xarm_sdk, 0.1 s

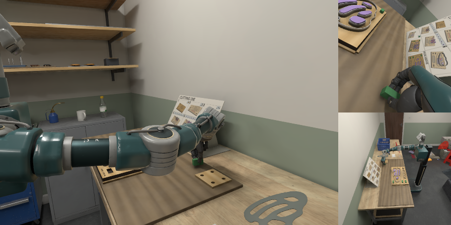R 689 15 48, 0 -1 -100, 21 98 -1, 12, tips 15 35 124, 24 62 125, 7 63 125, -10 40 61, -21 40 55. Base. Camera 205 -665 416, 46 87 -19, 88 -47 -5
arm.set_servo_cartesian([688.7, 15.2, 48.0, -179.6, -0.2, 167.8])
arm.set_gripper_position(108)
arm.move_thumb(15.0, 35.2, 124.0)
arm.move_index(24.1, 62.2, 124.9)
arm.move_middle(6.8, 62.6, 124.8)
arm.move_ring(-10.1, 40.3, 60.9)
arm.move_little(-20.9, 39.7, 55.0)
base.move(0.0, 0.0, 0.0)

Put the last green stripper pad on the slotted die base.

arm.set_servo_cartesian([674.2, 21.5, 79.3, -179.2, 0.0, 164.3])
arm.set_gripper_position(0)
arm.move_thumb(16.9, 52.2, 118.1)
arm.move_index(22.7, 53.9, 122.0)
arm.move_middle(6.2, 54.6, 121.8)
arm.move_ring(-10.1, 40.4, 58.6)
arm.move_little(-21.0, 39.7, 54.5)
base.move(0.0, 0.2, 0.0)
